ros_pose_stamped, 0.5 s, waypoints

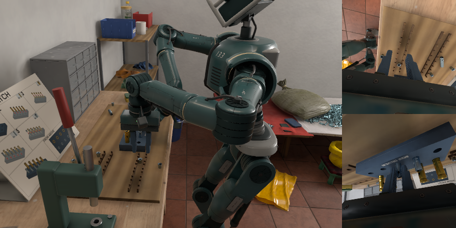R 403 67 64, 64 -17 -75, 26 97 1, 13. L 371 336 134, 0 0 -100, 100 -1 0, 32. Base. Camera 252 1066 598, 4 -90 -42, -100 -5 3
right_pose: {position: {x: 0.4025, y: 0.0668, z: 0.0641}, orientation: {x: 0.124, y: 0.926, z: -0.044, w: 0.354}}
right_gripper: {position: 0.0127}
left_pose: {position: {x: 0.3715, y: 0.3359, z: 0.1338}, orientation: {x: -0.711, y: -0.703, z: 0.002, w: 0.000}}
left_gripper: {position: 0.0317}
base: {forward: 0.0000, left: 0.0000, turn_left: 0.000}

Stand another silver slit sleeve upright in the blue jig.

right_pose: {position: {x: 0.4023, y: 0.0665, z: 0.0609}, orientation: {x: 0.123, y: 0.926, z: -0.045, w: 0.354}}
right_gripper: {position: 0.0277}
left_pose: {position: {x: 0.3714, y: 0.3360, z: 0.1335}, orientation: {x: -0.711, y: -0.703, z: 0.003, w: 0.001}}
